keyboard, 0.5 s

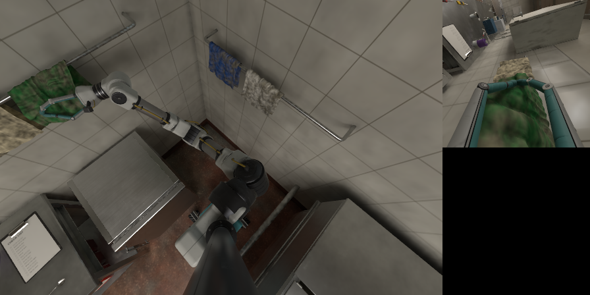R -655 563 354, -92 9 -38, -32 -72 62, 0, tips 0 -3 200, 5 3 201, -6 6 201. Base. Camera 1173, 0 93 36, 100 0 0

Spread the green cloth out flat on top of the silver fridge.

> d39 r102 s28 k15 e5 l12 z15
